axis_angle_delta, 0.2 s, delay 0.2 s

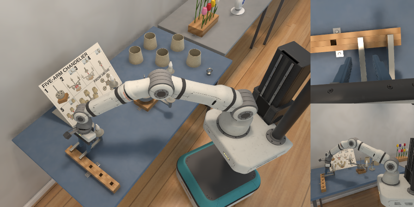R 767 -232 92, 25 13 -96, 45 -89 -1, 42. Base. Camera 676 426 1157, -25 -56 -79, -90 43 -2

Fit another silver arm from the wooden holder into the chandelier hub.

position: -0.1 0.1 -1.2; rotation: -0.99 0.10 0.13 0.4
